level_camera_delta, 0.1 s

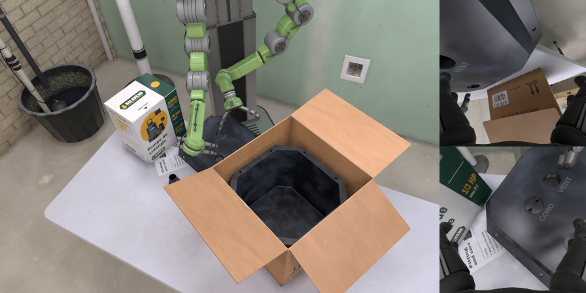R -235 1283 1047, -9 78 61, 96 23 -15, 126, tips 18 -100 128, 18 100 130, -18 101 129, -18 -102 129. L -12 1275 1157, 26 69 -67, 96 -26 10, 126, tips 19 101 127, 18 -101 129, -18 -101 129, -18 102 129. Camera 1387, -7 78 63, 100 9 0

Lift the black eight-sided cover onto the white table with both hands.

R502504499t500498500i500502498m500501499r500499500 L500504499t500501500i500499499m500499499r500500500
